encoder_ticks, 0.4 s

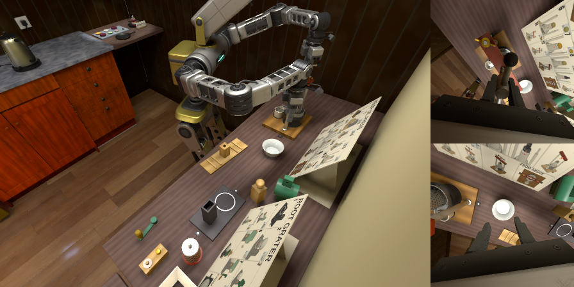R joints 102 33 -95 93 -80 91 46, 469 -131 247, 0 0 -100, 23 -97 0, 50. L joints 112 24 -95 77 -72 99 79, 497 111 337, 0 1 -100, 44 -90 -1, 23. Torso joints 442. Base. Camera 452 -929 846, -27 64 -72, 94 35 -4
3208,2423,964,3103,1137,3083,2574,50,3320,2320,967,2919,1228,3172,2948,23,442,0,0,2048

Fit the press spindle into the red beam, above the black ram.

3208,2424,964,3104,1137,3083,2575,50,3314,2322,965,2925,1224,3166,2951,13,442,0,0,2048
